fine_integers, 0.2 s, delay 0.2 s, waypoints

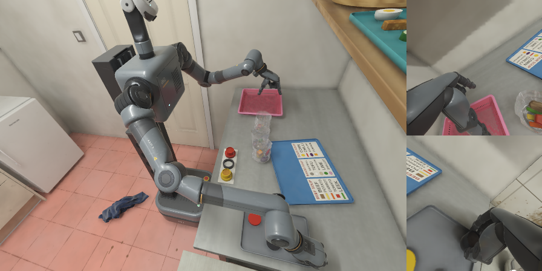R 696 -454 37, 0 0 -100, 100 -5 0, 36, tips 17 20 124, 26 72 125, 6 72 125, -13 40 67. L 566 297 188, 0 0 -100, -98 -18 0, 69, tips 17 13 122, 29 -101 125, 6 -44 75, -13 -40 66. Base. Camera 503 -676 780, -27 67 -69, 96 25 -13
69636,-45384,3726,22726,21683,42,3592,1669,1950,12430,2578,7195,12536,560,7190,12482,-1311,4032,6671,56637,29701,18787,-24080,20128,-45,6899,1678,1294,12179,2855,-10107,12507,560,-4403,7458,-1313,-4042,6627,0,0,0

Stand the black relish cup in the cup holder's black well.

69627,-45392,3695,22667,21741,40,2022,1684,2718,12288,2591,6720,12407,560,6988,12433,-1316,4038,6150,56661,29743,18742,-24126,20065,-48,6986,1688,1321,12214,2902,-10425,12436,560,-4404,7469,-1322,-4032,6626,1,1,0
